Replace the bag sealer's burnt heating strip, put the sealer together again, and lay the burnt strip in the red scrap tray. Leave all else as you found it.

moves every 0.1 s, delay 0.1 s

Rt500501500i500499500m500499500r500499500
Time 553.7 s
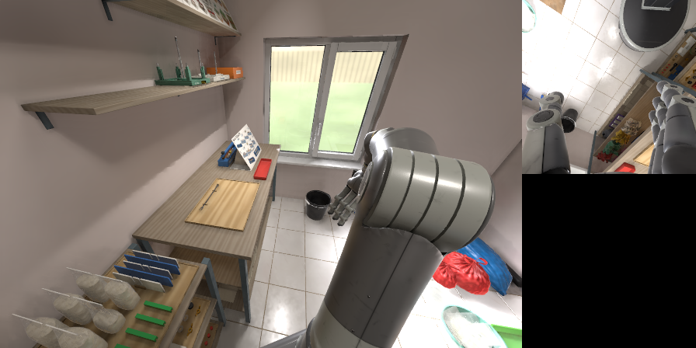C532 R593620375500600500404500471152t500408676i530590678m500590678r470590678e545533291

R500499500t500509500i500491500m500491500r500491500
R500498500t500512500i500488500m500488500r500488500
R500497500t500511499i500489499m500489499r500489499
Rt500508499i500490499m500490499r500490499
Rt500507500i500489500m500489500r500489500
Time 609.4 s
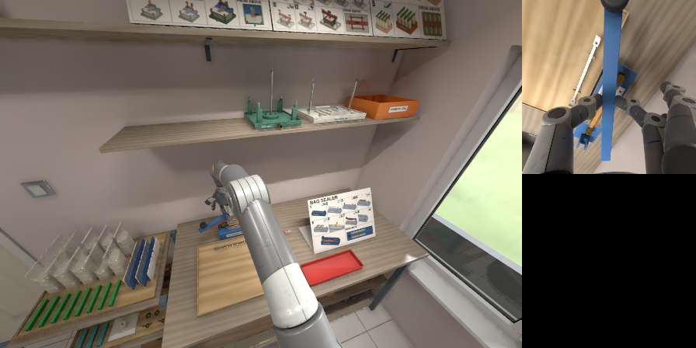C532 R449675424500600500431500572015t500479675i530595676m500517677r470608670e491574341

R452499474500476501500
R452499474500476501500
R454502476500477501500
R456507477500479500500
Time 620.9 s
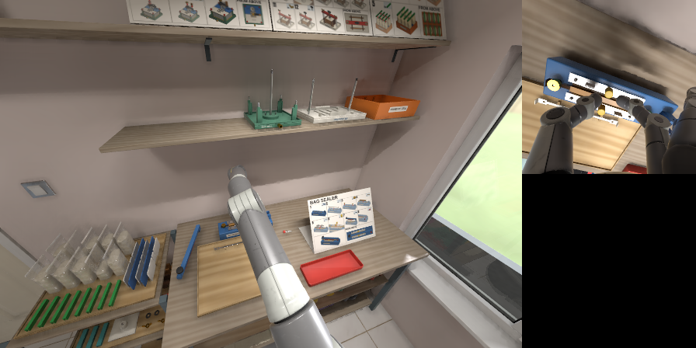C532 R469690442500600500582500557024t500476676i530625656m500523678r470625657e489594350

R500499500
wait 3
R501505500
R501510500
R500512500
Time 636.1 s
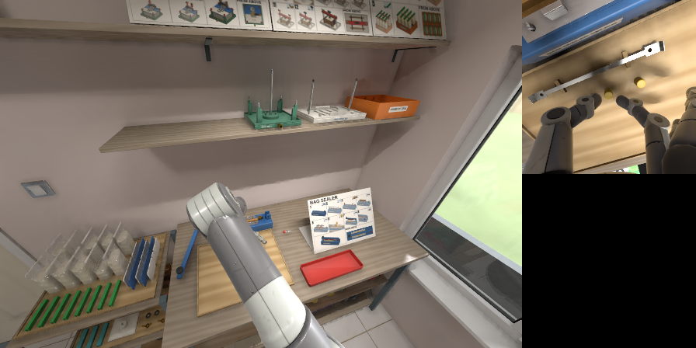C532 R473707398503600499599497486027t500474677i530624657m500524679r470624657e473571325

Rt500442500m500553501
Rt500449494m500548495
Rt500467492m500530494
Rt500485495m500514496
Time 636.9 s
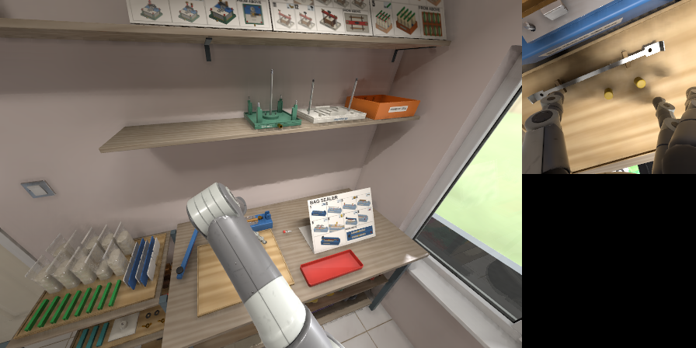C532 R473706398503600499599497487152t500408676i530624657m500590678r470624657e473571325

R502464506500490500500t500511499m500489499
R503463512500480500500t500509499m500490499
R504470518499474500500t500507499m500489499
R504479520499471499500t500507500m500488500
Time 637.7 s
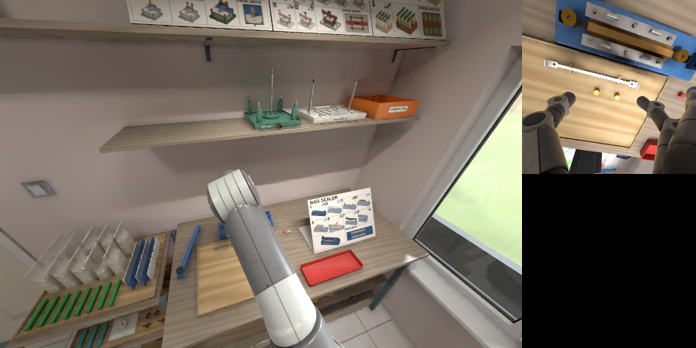C532 R476686410503600502584496554105t500430676i530624657m500559678r470624657e484563327

R504499520501470500500t500508499m500488497
R505499519501470500500t500509500m500488491
R505499519500469500500t500510500m500487485
R505500519500469500500t500511500m500488485
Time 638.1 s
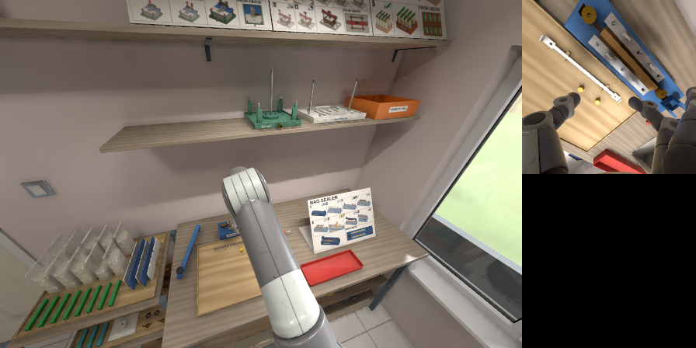C532 R478685419503600503549496587080t500439676i530624657m500542672r470624657e490565333

R505501519501470501500t500510500m500489491
R505500519501470501500t500511495m500490497
R505503519500470500500t500512489m500489499
R505509519500471500500t500512486m500487500
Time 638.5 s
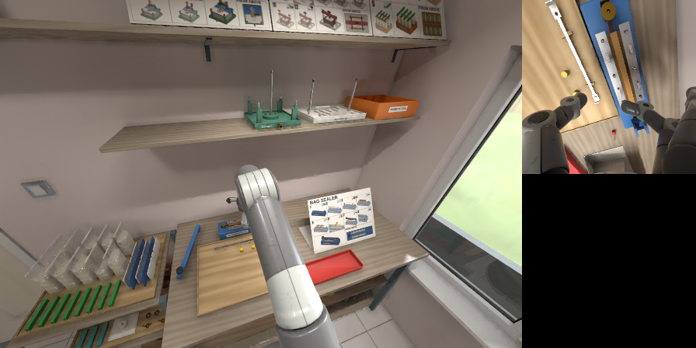C532 R480686428500600504503496600053t500452673i530624657m500528661r470624657e497569339

R504516516501476500500t500513487m500493500
R503522510501485501500t500510492m500495500
R501520504500494501500t500508496m500497500
R500510501500498500500t500506499
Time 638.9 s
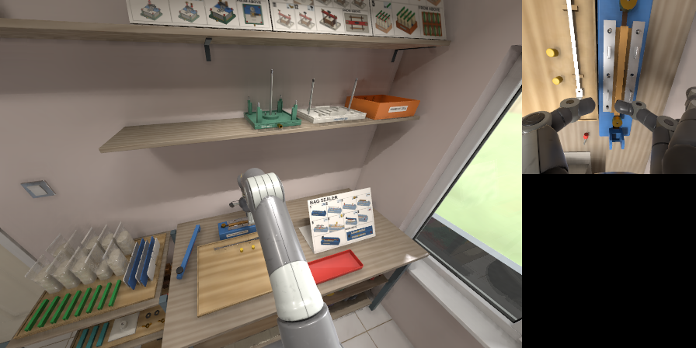C532 R481694434499600504472496596028t500467658i530624657m500518660r470624657e502576346

Rt500505500
Rt500508501
Rt500506500
Rt500506500
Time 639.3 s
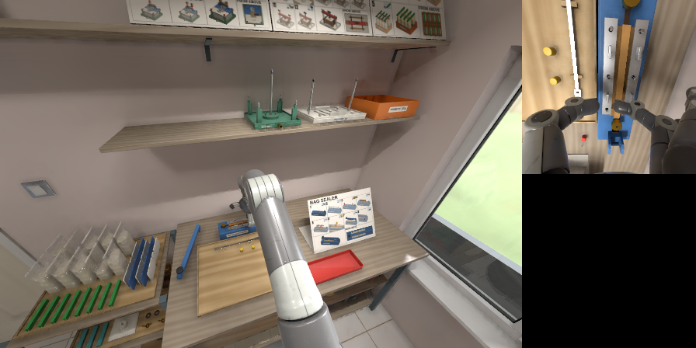C532 R481695434499600504471496596019t500474658i530624657m500517660r470624657e502577347

Rt500505500
Rt500505500
Rt500501499m500497499
R500503500t500503500m500499500
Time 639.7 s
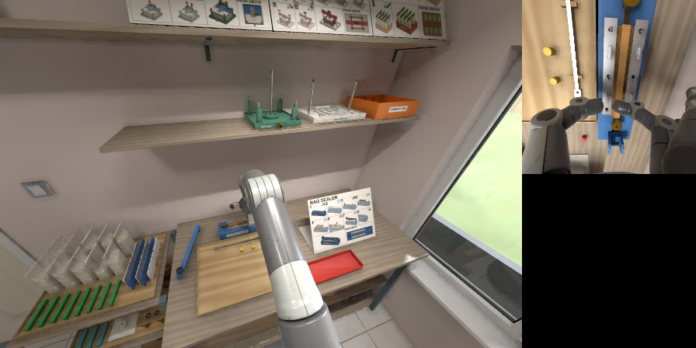C532 R481695434499600504471496596013t500480658i530624657m500516660r470624657e502577347

R500508500501500501500t500502499i500499501m500497498r500499501
R500511501t500502500i500501500m500501500r500500499
R500511501
R499510500r500501499
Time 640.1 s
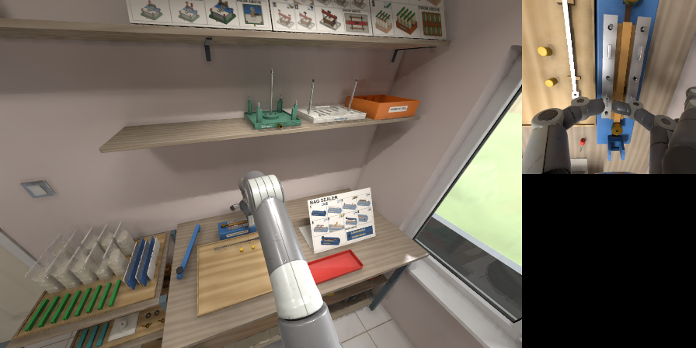C532 R481698434498600505472495596010t500481658i530625657m500515659r470623658e502578348

R500510499
R500507500
R500503500
hold
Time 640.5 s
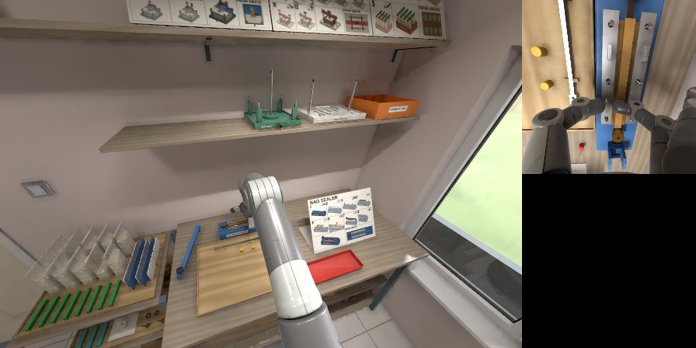C532 R481702434498600505472494596010t500482658i530625657m500515660r470625657e502580349

hold
Rt500505500m500496501
hold
Rt500505500m500495500
Rt500499500m500495500
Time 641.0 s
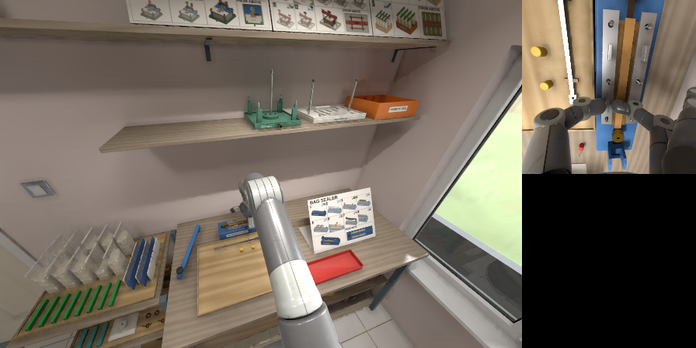C532 R481702434498600505472494596004t500485658i530625657m500512660r470625657e502580349

Rt500499500m500498500
Rt500505496i500497503m500490494r500497503
Rt500513492i500494506m500481487r500493506
Rt500517489i500493506m500475481r500493506
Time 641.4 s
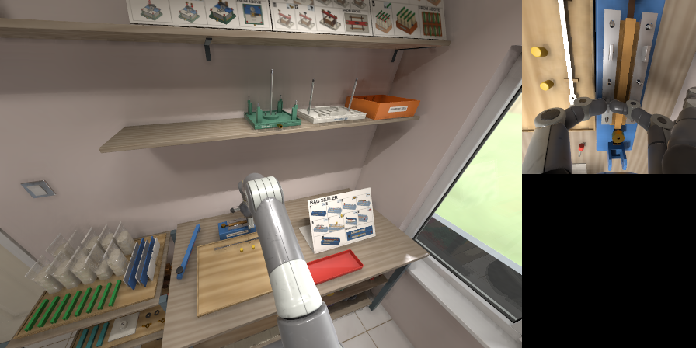C532 R481702434498600505472495596000t500486657i530624658m500509660r470624658e502581349

Ri500492506m500476483r500492506
R500500500t500517490i500492506m500475483r500492506
Ri500492506r500492506
Ri500492505m500475482r500492505
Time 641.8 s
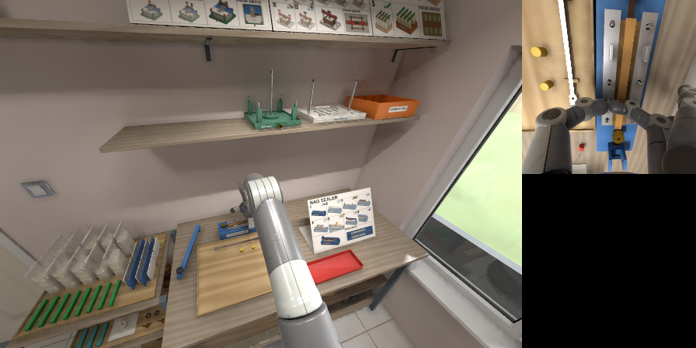C532 R481702434498600505472495596000t500487657i530615665m500509659r470615665e502581349

R500497500i500492505r500492505
R500493500i500492505r500492505
R500490500i500492505r500492505
R500490500
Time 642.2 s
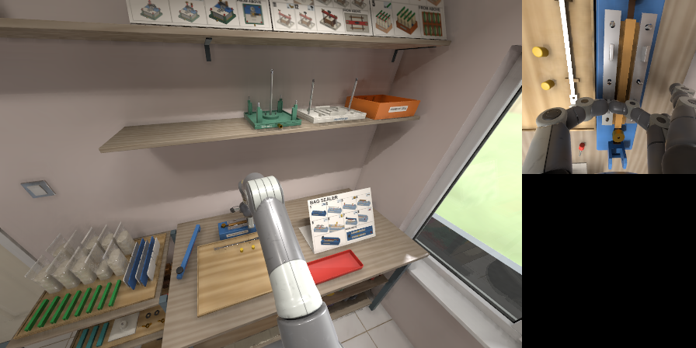C532 R481701434498600505472495596000t500488657i530606671m500509659r470605671e502580348

R500488501
R500486501
R500488500
R501494500
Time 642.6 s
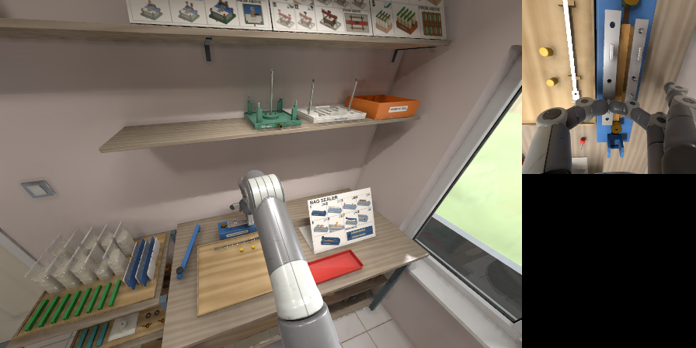C532 R481696434498600505472495596000t500488657i530600674m500509659r470600675e502577347

hold
hold
hold
R503487494500493500500
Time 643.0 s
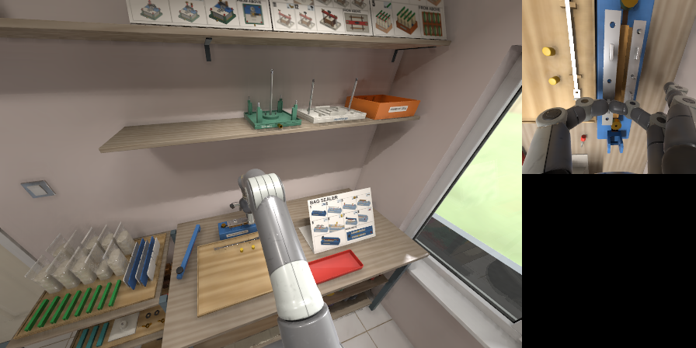C532 R481694434498600505472495596000t500488657i530600675m500509659r470599675e502577347

R507477489500485500500
R512482483500478501500
R515493480500472501500
R515499479500469500500
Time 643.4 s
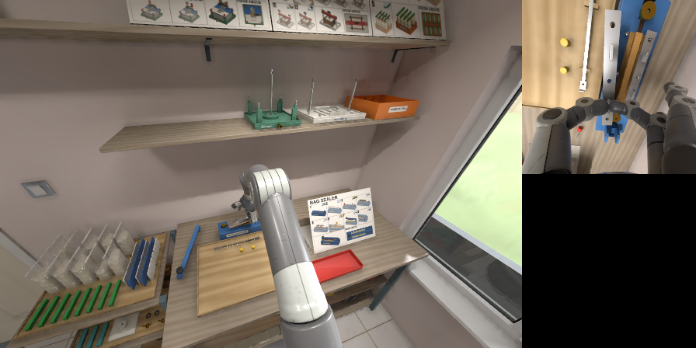C532 R484688430497600505452494588000t500488657i530600675m500509659r470599675e507569343

R515499478500469500500
R515499478500469500500
R516500479499469500500
R516501479499469500500
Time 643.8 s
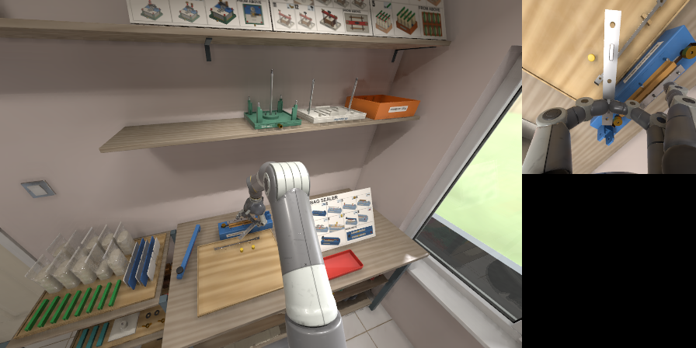C532 R491687420494600504417493555000t500488657i530600675m500509659r470599675e516562339

R515502479499470501500
R515503479499470501500
R516507478500469500500
R515512479500470500500
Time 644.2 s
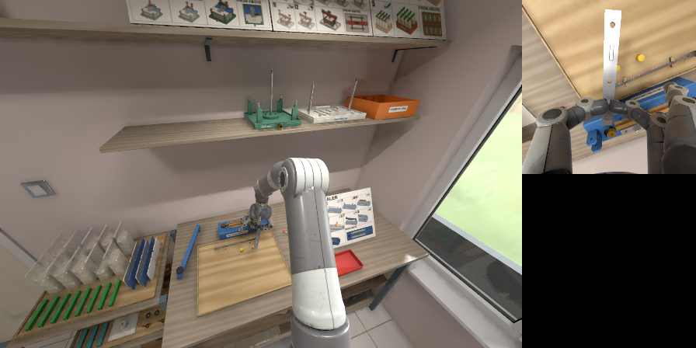C532 R498688410493600500401493509000t500488657i530600675m500509659r470599675e526558337

R515517480499471500500
R513524482499475500500
R510530486499480501500
R506532491499487500500
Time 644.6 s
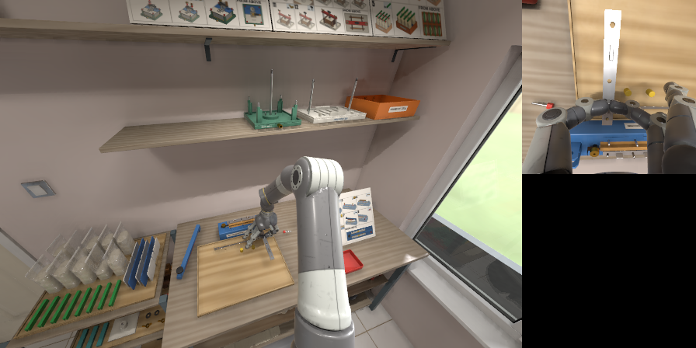C532 R504696401493600497406493466000t500488657i530600675m500509659r470599675e533558337

R503531495500493500500
R501528498
R501524499
R500516500
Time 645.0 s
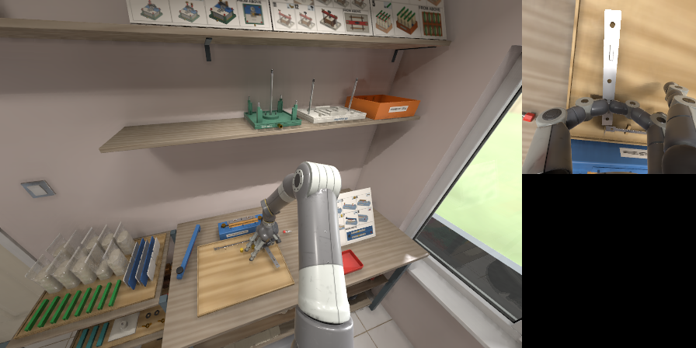C532 R506710398493600495412492453000t500488657i530600675m500509659r470599675e535565343

R500508500
R500504499
R500502499t500512493i500499500m500480487
R500501500t500504498m500492496
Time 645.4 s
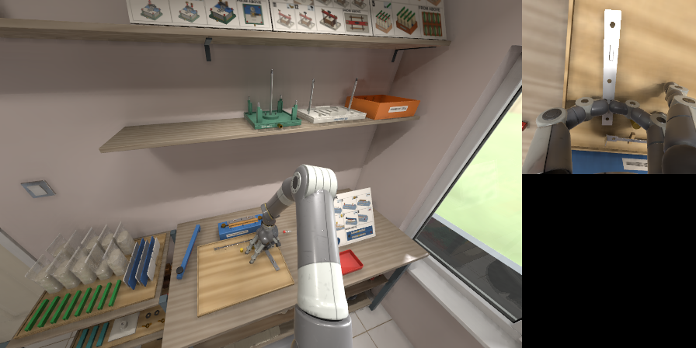C532 R506715398493600495412492453000t500488657i530600675m500509659r470599675e535568345

Rt500499500i500501500m500501500
Rt500498500i500501500m500502500
Rt500497500m500503500
Rt500496500m500503500
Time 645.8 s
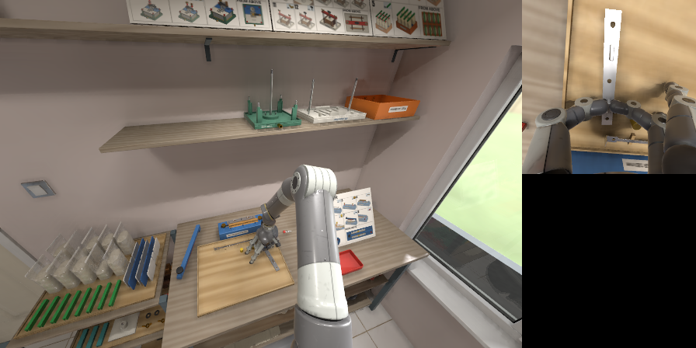C532 R506715398493600495412492453002t500486657i530600675m500512660r470599675e535569346

Rt500495500i500512493m500504500r500512492
Rt500497500i500513491r500518488
Ri500512492r500519487
Ri500510492r500514489
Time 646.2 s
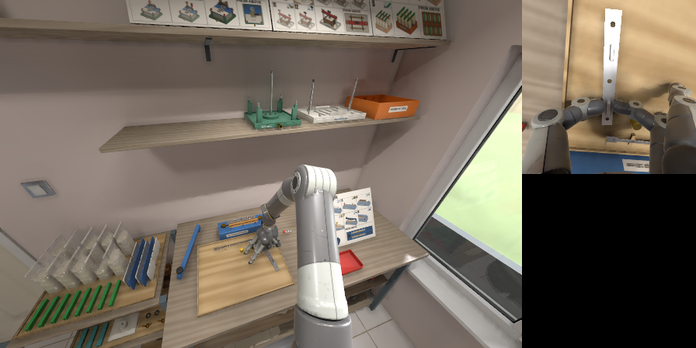C532 R506716398493600495412492453010t500482657i530609670m500515660r470609669e535569346

Ri500512490r500508493
Ri500510492r500505496
hold
Rr500501499
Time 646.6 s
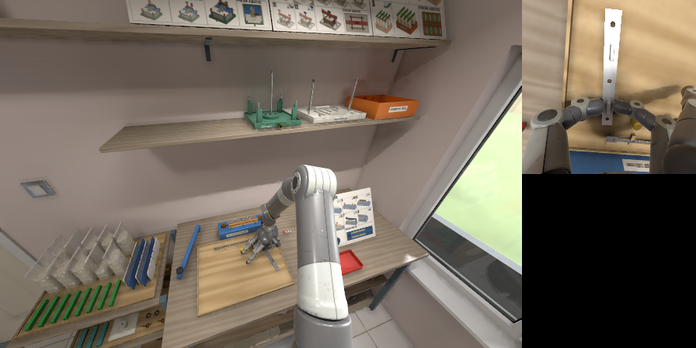C532 R506716398493600495412492453011t500482657i530622659m500516660r470623658e535569346

Ri500501499
Rr500501499
Rr500503497
R500497500r500503497
